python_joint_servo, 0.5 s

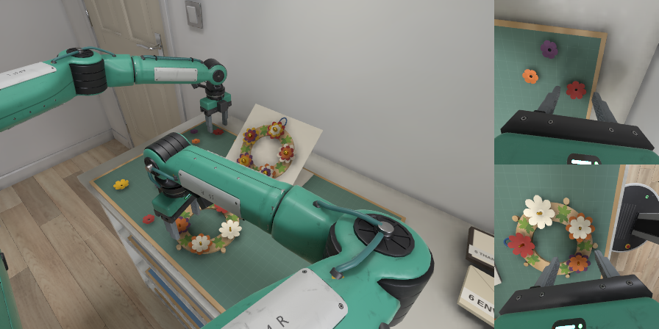R joints 84 12 -96 111 -99 85 -8, 427 59 63, 1 1 -100, -95 -30 -1, 71. L joints 87 32 -100 49 96 -80 -72, 777 366 48, -1 0 -100, 100 2 -1, 64. Torso joints 608. Base. Camera 266 -315 574, 53 54 -65, 72 -70 1
right.servo_j([1.462, 0.203, -1.667, 1.931, -1.725, 1.492, -0.136])
right.gripper.move(0.071)
left.servo_j([1.520, 0.564, -1.750, 0.856, 1.669, -1.390, -1.259])
left.gripper.move(0.064)
torso.move(0.608)
base.move(0.000, 0.000, 0.000)

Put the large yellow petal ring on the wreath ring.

right.servo_j([1.473, 0.524, -1.664, 2.065, -1.717, 1.477, -0.241])
